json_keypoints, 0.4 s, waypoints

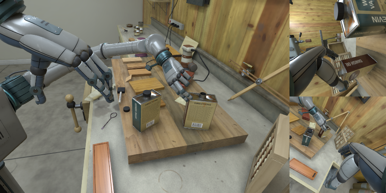R 500 0 395, 0 0 -100, 88 47 0, 93, tips 15 -10 122, 21 103 119, 4 105 123, -13 105 119, -28 101 98. L 707 350 229, 77 9 -63, -11 99 1, 84, tips 15 2 122, 23 -96 121, 6 -97 123, -9 -32 78, -18 -32 70. Camera 676 -215 557, -19 81 -55, 97 24 2
{"right": {"points": [499.7, -0.1, 514.8, 450.0, -26.8, 394.8, 549.7, 26.6, 394.9], "thumb": [14.8, -9.7, 122.0], "index": [21.3, 103.4, 119.1], "middle": [3.9, 105.1, 122.9], "ring": [-12.6, 105.4, 119.5], "little": [-28.4, 101.5, 98.4]}, "left": {"points": [614.8, 340.0, 304.3, 701.9, 401.9, 229.1, 713.1, 299.0, 228.5], "thumb": [15.1, 1.9, 122.1], "index": [23.3, -96.2, 121.4], "middle": [6.0, -97.1, 122.9], "ring": [-9.0, -31.8, 78.3], "little": [-18.4, -32.3, 70.5]}}

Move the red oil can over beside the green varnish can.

{"right": {"points": [499.4, -0.3, 515.0, 449.7, -26.8, 394.9, 549.5, 26.5, 395.1]}, "left": {"points": [666.8, 334.0, 262.4, 753.4, 397.8, 188.1, 766.4, 295.0, 187.2], "thumb": [15.1, 1.7, 122.1], "index": [23.3, -96.3, 121.8], "middle": [5.9, -96.9, 122.9], "ring": [-9.2, -31.7, 77.7], "little": [-17.6, -32.5, 70.5]}}
